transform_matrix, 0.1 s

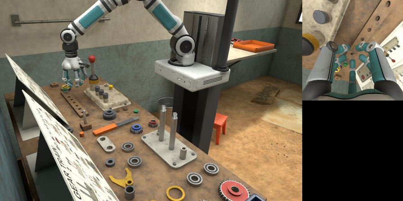R 597 -233 111, 0 0 -100, 93 -37 0, 36, tips 0 -26 147, 25 -8 146, 15 21 146, -15 21 146, -25 -8 146. Base. Camera 892 885 572, -52 -73 -45, -82 57 4
matrix: 0.371 0.928 -0.001 0.597 0.928 -0.371 0.004 -0.233 0.003 -0.002 -1.000 0.111; gripper: 0.036; thumb: 0.000 -0.026 0.147; index: 0.025 -0.008 0.146; middle: 0.015 0.021 0.146; ring: -0.015 0.021 0.146; little: -0.025 -0.008 0.146
base: 0.000 0.000 0.000

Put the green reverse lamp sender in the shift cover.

matrix: 0.184 0.983 0.002 0.622 0.983 -0.184 -0.003 -0.261 -0.002 0.003 -1.000 0.101; index: 0.024 -0.008 0.146; middle: 0.016 0.021 0.147; ring: -0.016 0.021 0.146
